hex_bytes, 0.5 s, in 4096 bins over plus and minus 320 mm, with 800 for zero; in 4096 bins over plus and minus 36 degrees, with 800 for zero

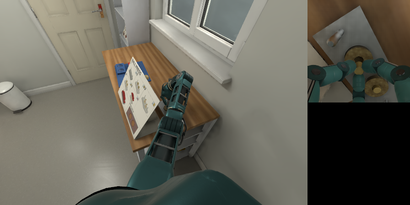R 90 617 527, 0 100 -1, 80 0 -60, 11, tips 0 -14 152, 12 7 152, -12 7 152. Base. Head -45 49. Camera 688, 0 75 66, 100 0 0

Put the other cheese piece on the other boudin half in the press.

8087FB84F800800800FFF800800800800800800800800800800800800800800
